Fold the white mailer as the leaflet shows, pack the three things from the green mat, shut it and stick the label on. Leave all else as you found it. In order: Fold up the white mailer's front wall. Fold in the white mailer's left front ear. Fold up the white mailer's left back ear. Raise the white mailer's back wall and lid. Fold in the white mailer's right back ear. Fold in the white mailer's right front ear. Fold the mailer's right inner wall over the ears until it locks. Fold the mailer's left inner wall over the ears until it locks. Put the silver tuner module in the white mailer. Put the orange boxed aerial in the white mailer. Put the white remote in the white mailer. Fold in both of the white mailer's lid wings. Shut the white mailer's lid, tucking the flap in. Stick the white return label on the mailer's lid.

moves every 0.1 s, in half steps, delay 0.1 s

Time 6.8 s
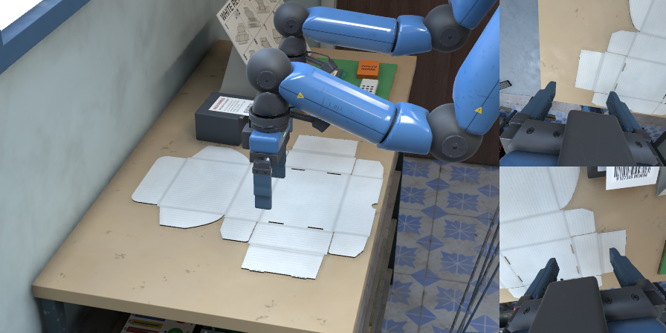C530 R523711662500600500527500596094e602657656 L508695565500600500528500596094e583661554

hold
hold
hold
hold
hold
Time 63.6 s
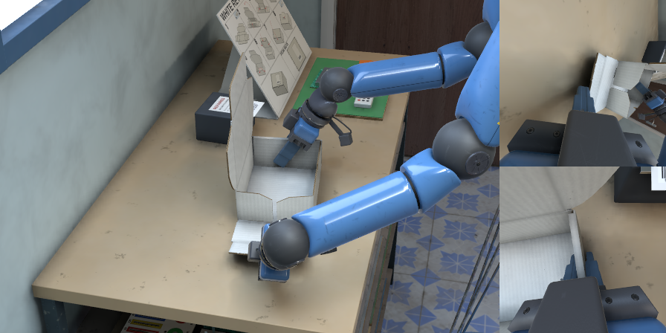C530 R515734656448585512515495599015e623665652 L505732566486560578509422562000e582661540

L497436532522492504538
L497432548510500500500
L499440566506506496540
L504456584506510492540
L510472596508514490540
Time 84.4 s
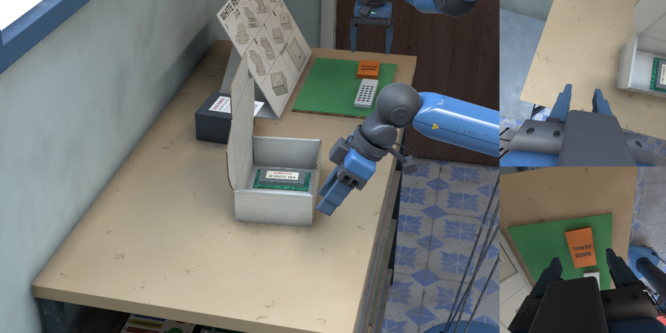C530 R583721776500600500598500478082e618657704 L531703565450587507515500599040e639667557

R500504498500500500497
R498532498500498500500
R496560500
R498562500
R500550500500500500497
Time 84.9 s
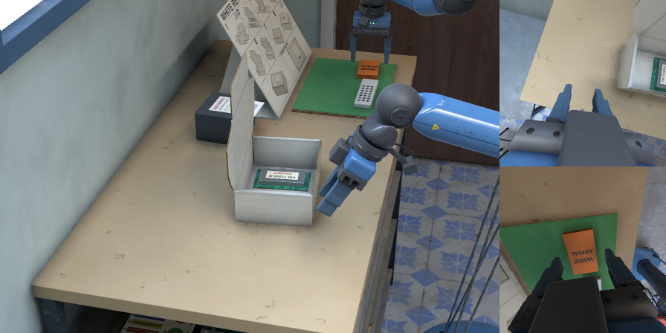C530 R583731776500600500598500479079e618656705 L531703565450587507515500599040e639667556

R500528500
R500506500500500500497
R500498498
R500498498500500500497
hold
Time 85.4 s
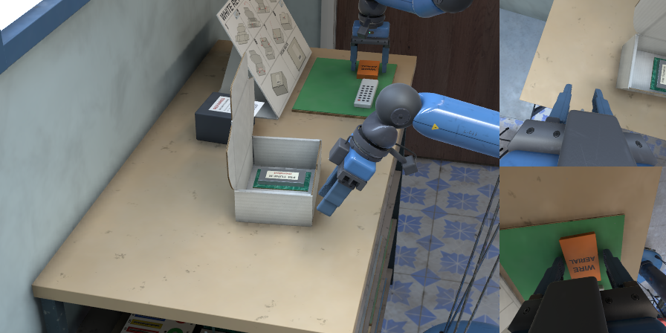C530 R583734775500600500598500479069e617655706 L531703565450587507515500599040e639667557

R500500500500500500497
hold
R500500500500500500497
hold
R500498500500500500497
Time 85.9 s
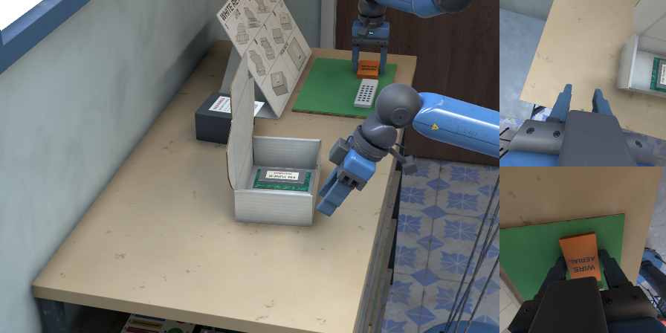C530 R583734775500600500598500479063e617655706 L531703565450587507515500599040e639667556

hold
R500500500500500500497
hold
R500500500500500500497
hold
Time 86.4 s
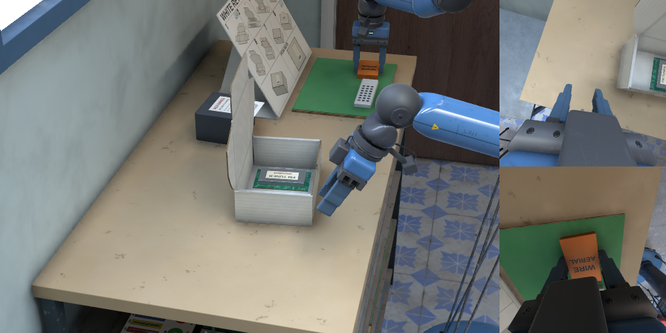C530 R583734775500600500598500479056e617655706 L531703565450587507515500599040e639667556

R502498500500500500497
hold
R500492500
R500448500500500500497
R498400496
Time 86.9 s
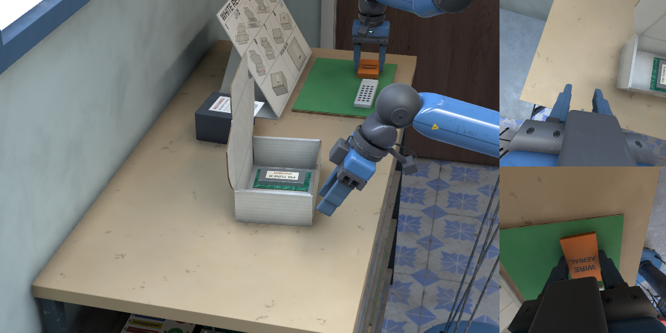C530 R583732775500600500598500479055e617655706 L531703565450587507515500599040e639667556

R492384480
R481396456500496500500
R467436425500484500500
R454476397500470500500
R448496385500460500500
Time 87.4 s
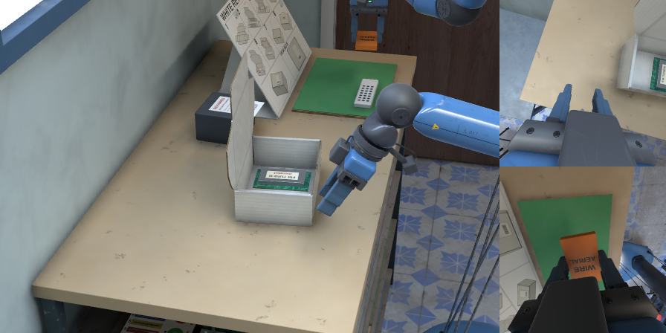C530 R576709760500600501600500491055e619661693 L532703565450587507515500599040e639667556

R448502383498456500500
R450504383498456500500
R450502385498456500500
R448502385500456500500
R448502383500456500500
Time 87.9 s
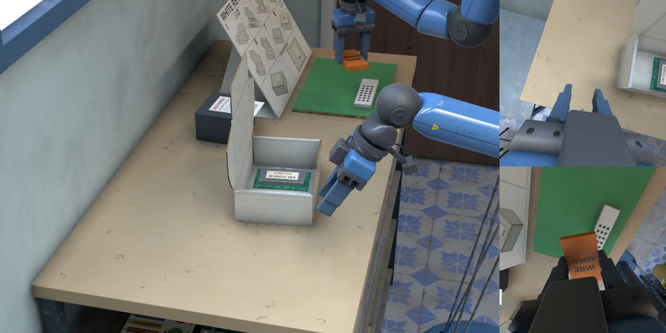C530 R562709729500600501595500532055e622665678 L531703565450587507515500599040e639667557

R448502383498458500500
R448502383498458500500
R450504385498456500500
R450504385498456500500
R448502383498456500500
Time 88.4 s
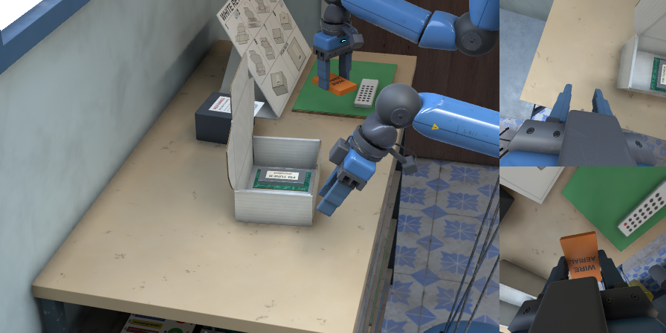C530 R548710698500600501574499567055e621666670 L531703565450587507515500599040e639667557

R448500383498456500500
R448502383500456500500
R446502385500458502500
R448502385498458502500
R448502383498456500500
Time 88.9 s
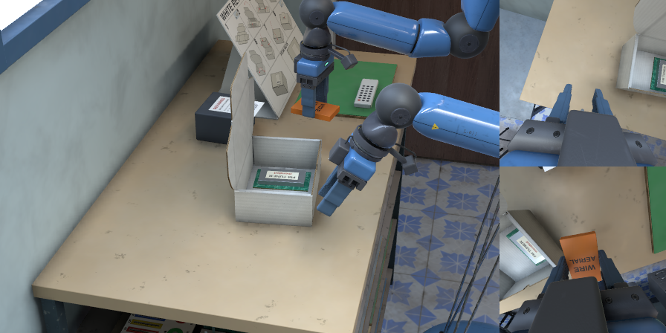C530 R535711669500600501545499589055e615665666 L531703565450587507515500599040e639667556

R448502383498458500500
R448500383498462500500
R446500383498476500500
R446500383
R448502385
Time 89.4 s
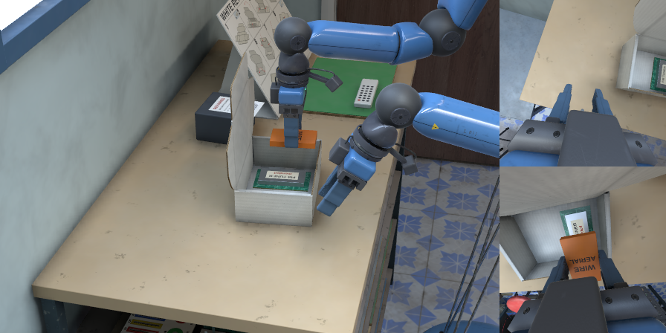C530 R521711638501600500516499599055e600659657 L531703565450587507515500599040e639667556

R452500393
R471498433
R490498476
hold
hold
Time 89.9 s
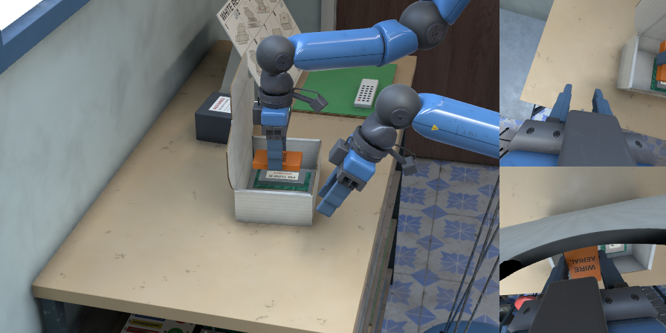C530 R513712619501600500516500599055e588651647 L531703565450587507515500599040e639667556

hold
hold
R500540498
R500580498
R500596500
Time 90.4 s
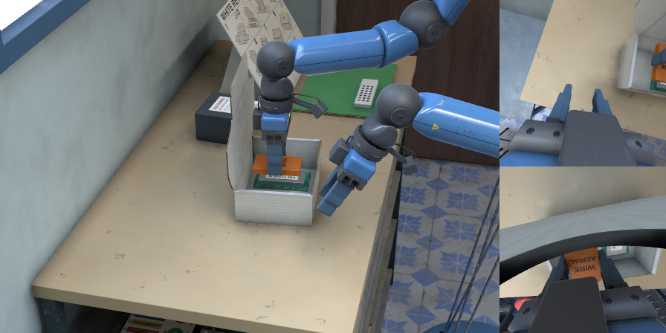C530 R513720620501600500517500599055e587650646 L531703565450587507515500599040e639667557

R500588502500500502500
R500566502
R500540500500500500513
R500518500
hold
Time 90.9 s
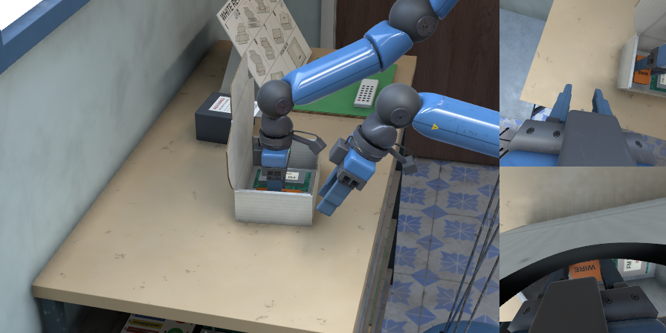C530 R513736620501600500517500599055e582646645 L531703565450587507515500599040e639667556

hold
hold
hold
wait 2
R500454498
R500408500
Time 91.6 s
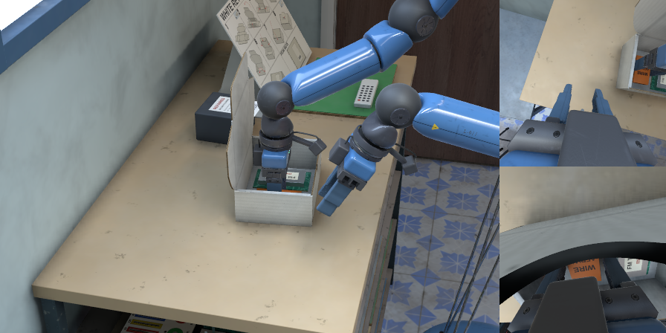C530 R513736620500600500517500599068e582646645 L531703565450587507515500599040e639667557

R506388508
R512386522
R529414551
R546458585500500500503
R556488607500508500500
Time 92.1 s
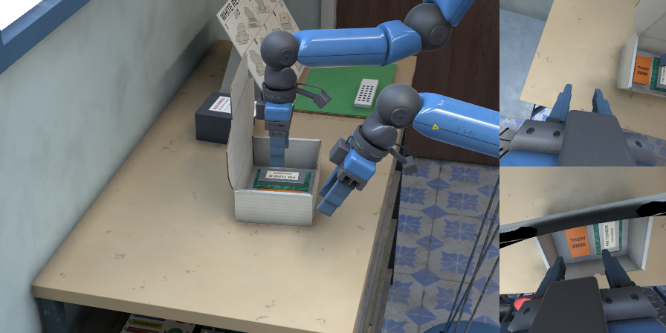C530 R517709627500600500516500599068e595657652 L531703565450587508515500599040e639667557

R558498613500518498500
R560504615502534498500
R560504613502550498500
R560504611500560500500
R558504611500562500500
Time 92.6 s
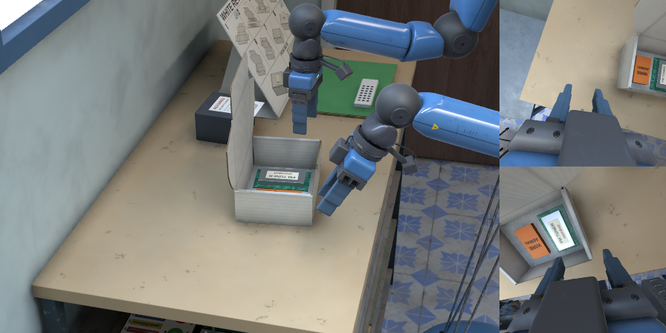C530 R533709658500600500545500589071e613664664 L531703565450587507515500599040e639667557

R560504613502562498500
R560504615502562498500
R560504613502562500500
R558504613502564500500
R558504613500562500500
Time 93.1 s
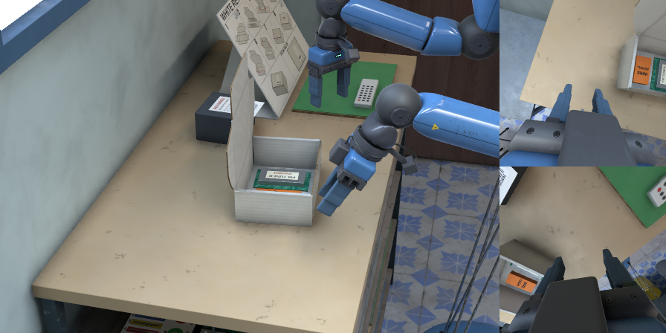C530 R547710685500600500584501555071e624667668 L531703565450587507515500599040e639667557

R558504611500562498500
R558504613502562498500
R558502613502562500500
R558504613502558500500
R560508613502552498500
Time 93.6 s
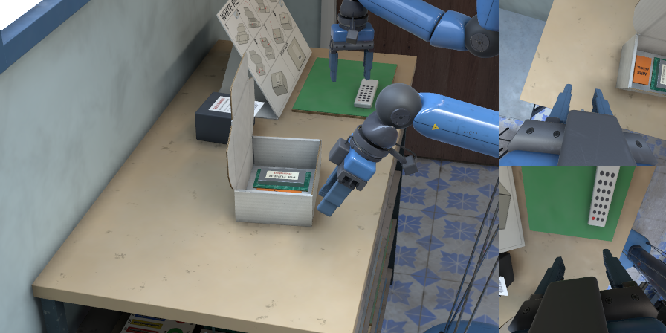C530 R563710715499600499600501499071e628667671 L531703565450587507515500599040e639667557

R554530601502536498500
R546560587
R529554555
R512524524
hold
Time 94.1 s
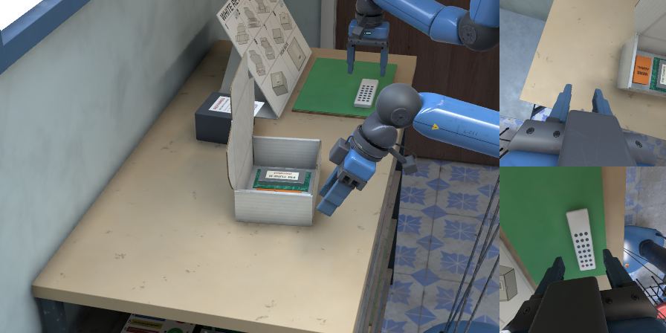C530 R576720740500600500596500473071e627666678 L531703565450587507515500599040e639667557

hold
hold
hold
R502532500500502500495
R504562500
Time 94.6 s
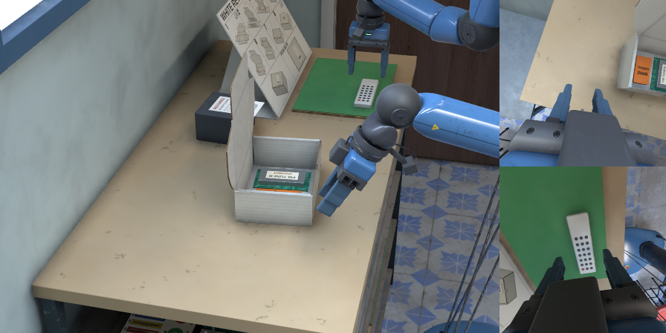C530 R576721740500600500596500473071e627666678 L531703565450587507515500599040e639667556

R504564498
R500550500500500500495
R500528500
R500508500500498500495
hold
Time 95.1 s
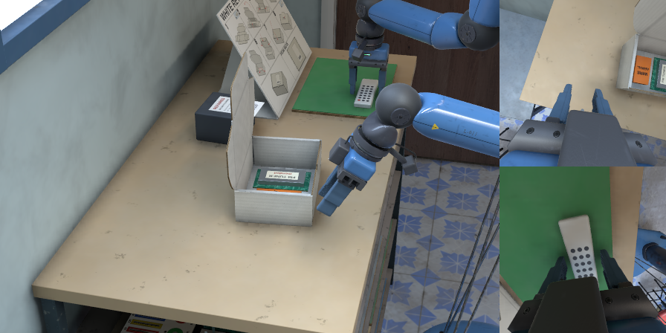C530 R576734740500600500596500472063e626666678 L531703565450587507515500599040e639667557

R500498500500500502495
hold
R502500500500500500495
hold
R500500498500500500495
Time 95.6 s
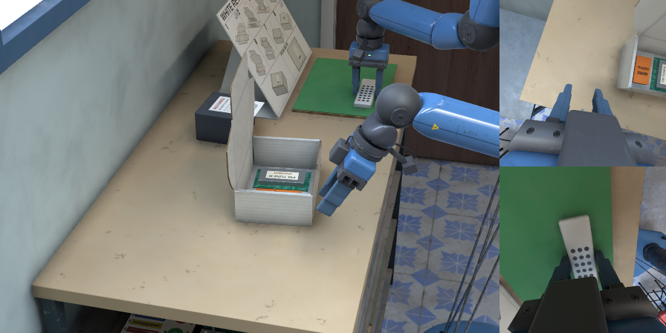C530 R576734740500600500596500473048e627666678 L531703565450587507515500599040e639667556

hold
R500498500500500500495
hold
R500490500
R500448500
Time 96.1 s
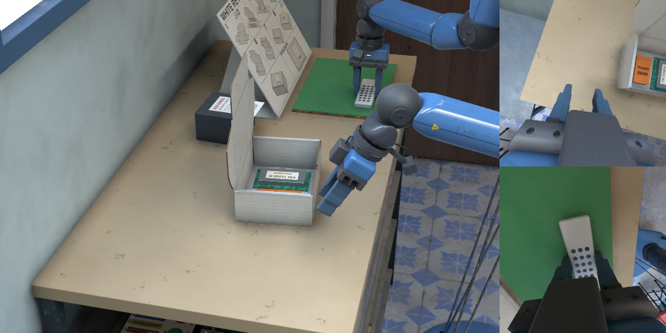C530 R576734739500600500596500473044e627666678 L531703565450587507515500599040e639667556

R498402498
R492386482
R481396462
R463434431500498498500
R448474403500496500500
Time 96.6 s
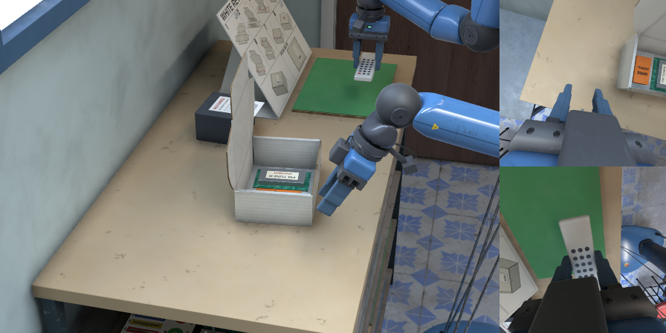C530 R573710734500600501596501473044e627667675 L532703565450587507515500599040e639667556

R442496391498496500500
R442502391498496500500
R442504389
R442504389498496500500
R442502389498496502500
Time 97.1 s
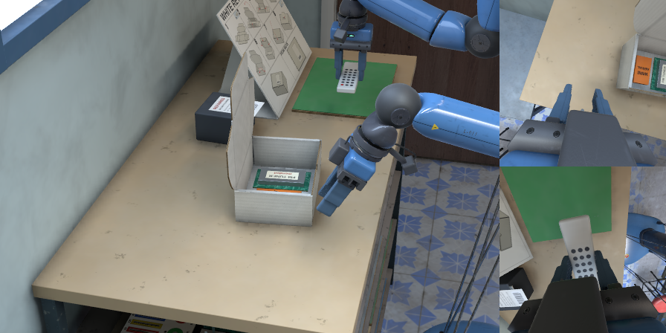C530 R558709705501600501597500476044e627667669 L531703565450587507515500599040e639667557

R442502389498496502500
R442502389498496500500
R440502389500496500500
R440502389500496502500
R440502389498496502500
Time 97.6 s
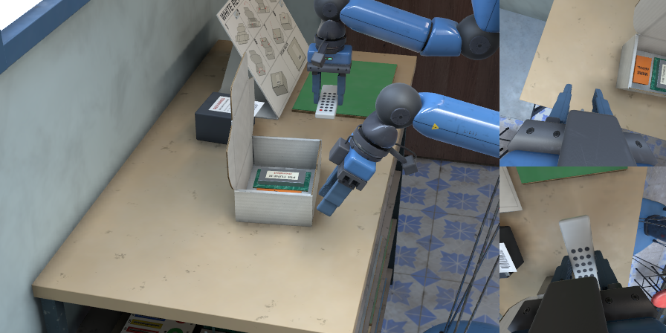C530 R543710678501600501598500480044e621666667 L531703565450587507515500599040e639667556

R442502391498496500500
R442502391
R440502389498498500500
R440502389
R440502389
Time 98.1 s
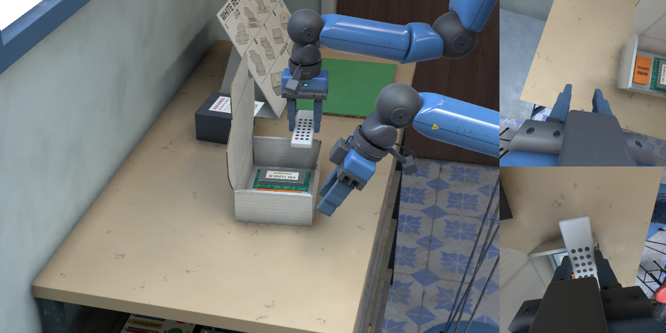C530 R528711648501600501599499483044e606662660 L531703565450587507515500599040e639667556

R446500395
R467498435
R488498476
hold
hold
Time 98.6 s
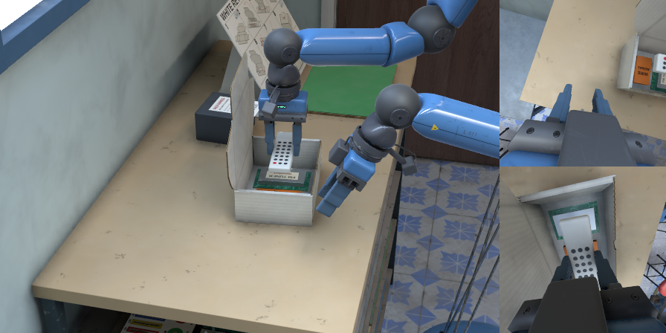C530 R516712628500600500599500483044e593655651 L531703565451587507515500599040e639667556

hold
hold
R500534500
R500566500
R502578500
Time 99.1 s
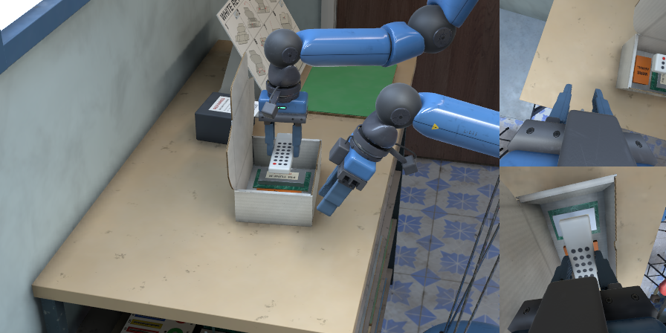C530 R517717628501600500599499483044e593655651 L531703565450587507515500599040e639667557

R500574500
R500556500
R500536500500498502513
R500518500
hold
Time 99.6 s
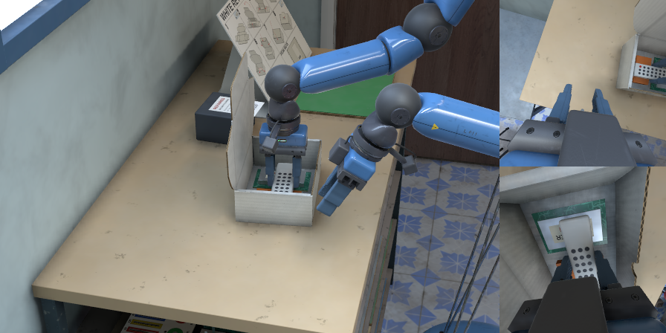C530 R517732628500600500599500484044e591654650 L531703565450587507515500599040e639667556

hold
hold
hold
hold
hold
R502472500 L466480519498534498500
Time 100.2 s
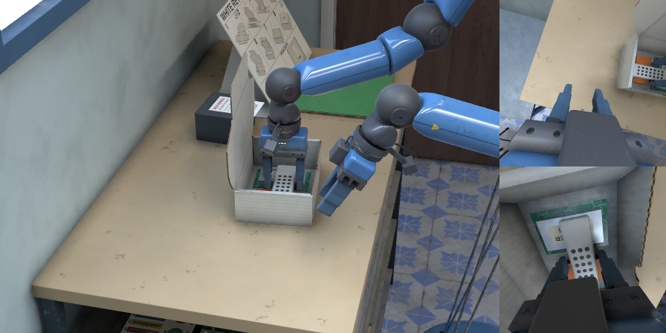C530 R517732628500600500599500484057e591654650 L531703565450587507515500599040e639667556

R500444500 L431462535498570496500
R498436500 L415454542498584496500
R498438500 L415456542498584496500
R500438502 L417456542496584496500
R500438504 L419454542496584496500
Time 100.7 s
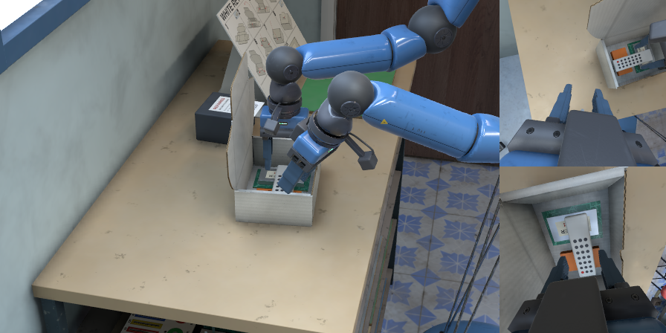C530 R517720628500600500599500484057e593655651 L515694574464588531567501575040e612666557

R504442518500498500500 L421452541496582496500
R507448532500490504500 L423454539498580496500
R507464542502468510500 L427458537498576496500
R507480546504446518500 L433462535496568498500
R509486550504432524484 L450470527498552498500
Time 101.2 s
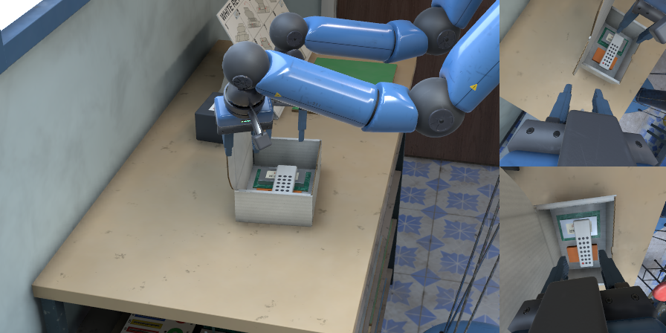C530 R518705634496600500600504495057e597658654 L493682584499590543600498507040e572648558

R511484554502422526500 L478484512500524500500
R513482558505416528500
R513482560505414530500
R511482560505414530500
R509484560505414528500 L500500500498500500500
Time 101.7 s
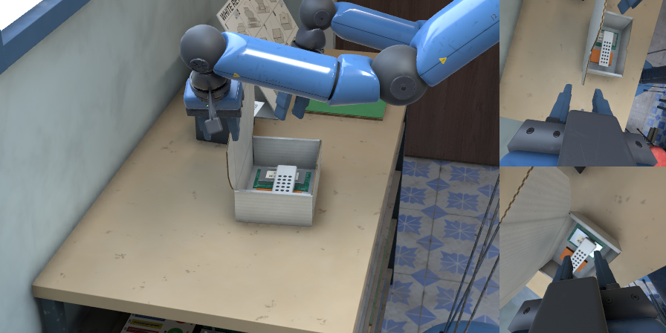C530 R520701649473596491573526563041e613665662 L487678588509590542599498484040e560638560

R507484560505414528500 L498502500
R505484562505414530500 L498502500500500500500
R499482560505414530500
R489478554507414530500
R473476547507414530500
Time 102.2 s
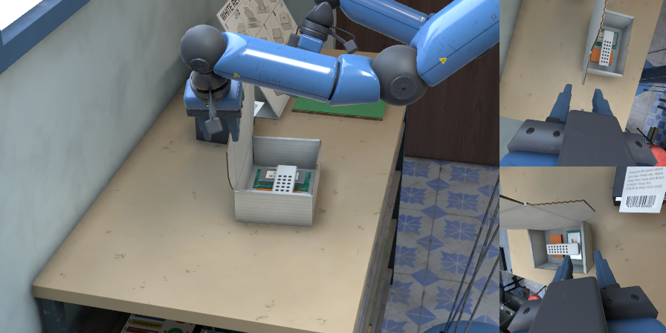C530 R522696666464587467496534594041e619666669 L487678588509591542599498483040e560638560

R459476535505414528500
R449476529505414528500
R444476527505414530500
R446476525505414530500
R446476523505416530500
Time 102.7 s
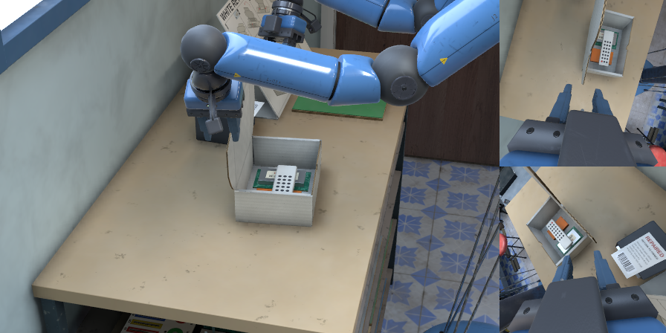C530 R511690676477580445422518559041e598657680 L487678588509591542599498484040e560638560

R458480519504432524500
R480488508502464512500
hold
L502498500
hold
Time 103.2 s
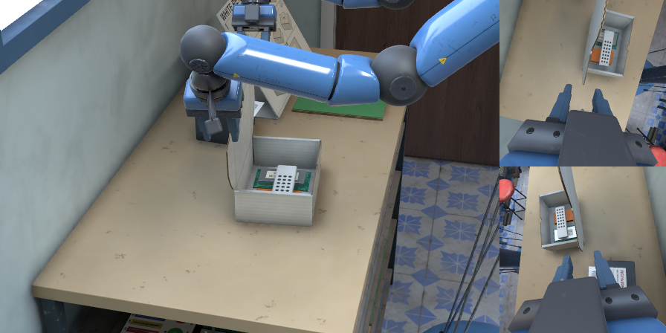C530 R502686680492579439401503516041e581644687 L486679588509591542599498484040e560638560

hold
hold
L500498502
hold
R502500500
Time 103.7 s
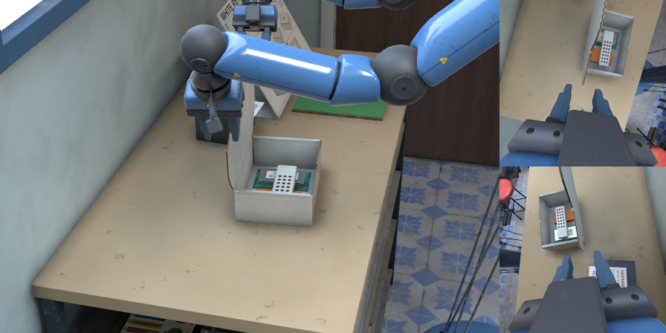C530 R502686680492579439401503516041e581645687 L487678588509591542599498484040e560638560

hold
hold
R500526480 L506530514
R499554458 L511560528
R499564450 L513574534
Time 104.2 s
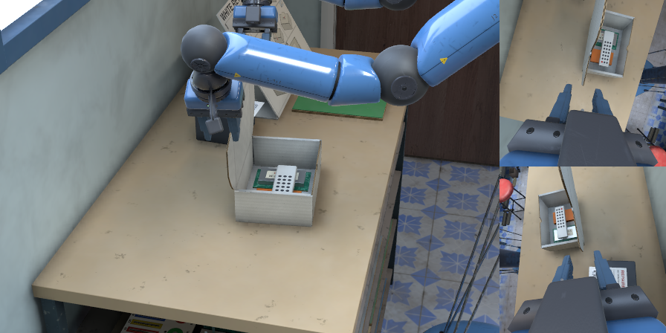C530 R502688678492579439401503516041e582645686 L487680589509591542599498484040e561638561

R497556454502502502460 L511566530500500500460
R499534472 L508540518
R502510490 L504512506
hold
hold
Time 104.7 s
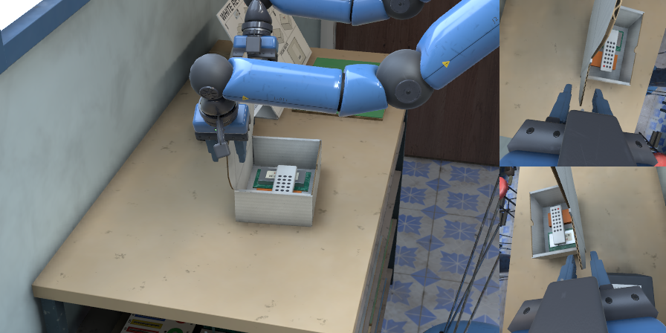C530 R502700669491579440401502517021e583648681 L489694596509591541599497483040e563641563

hold
L500500500
hold
R502500500500504500500 L504500500500496500500
R512500498500526500500 L512500500500474500500
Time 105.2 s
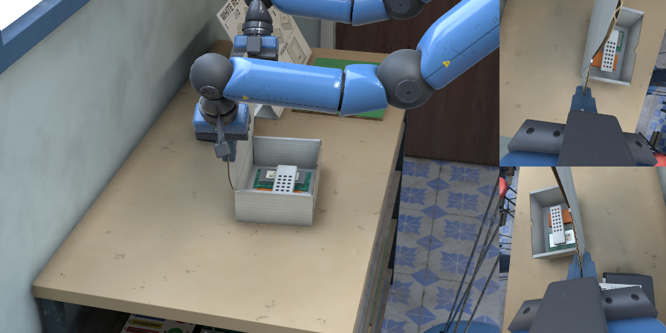C530 R502700669491579440401502517006e584648681 L489694596509591541599498484002e564641563

R522500494500554500500 L522500500498448500500
R532500483500576500500 L532500503498424500500
R538500475502590500500 L538500509498408500500
R535502469502592502500 L538500515498406500500
R529502465502590504500 L536502519500410502500
